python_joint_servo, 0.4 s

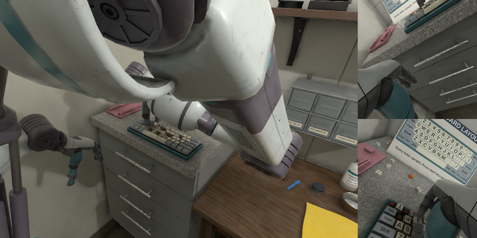R joints 50 25 -73 120 10 -109 91, 514 22 908, 1 0 -100, 94 -33 1, 3, tips 24 40 133, 27 73 135, 9 54 90. L joints -30 19 -9 137 -5 -60 22, 292 200 782, 2 2 -100, -100 1 -2, 119, tips 22 14 152, 30 -130 154, 6 -130 154. Torso joints 560. Base. Camera -162 -305 1332, 84 28 -47, 35 -93 7
right.servo_j([0.876, 0.445, -1.272, 2.101, 0.171, -1.894, 1.586])
right.gripper.move(0.003)
right.move_thumb(0.024, 0.040, 0.133)
right.move_index(0.027, 0.073, 0.135)
right.move_middle(0.009, 0.054, 0.090)
left.servo_j([-0.524, 0.330, -0.150, 2.395, -0.093, -1.046, 0.378])
left.gripper.move(0.119)
left.move_thumb(0.022, 0.014, 0.152)
left.move_index(0.030, -0.130, 0.154)
left.move_middle(0.006, -0.130, 0.154)
torso.move(0.560)
base.move(0.000, 0.000, 0.000)

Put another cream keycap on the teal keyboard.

right.servo_j([0.868, 0.442, -1.276, 2.090, 0.160, -1.891, 1.591])
right.gripper.move(0.006)
right.move_thumb(0.024, 0.038, 0.133)
right.move_index(0.027, 0.075, 0.136)
left.move_thumb(0.021, 0.014, 0.152)
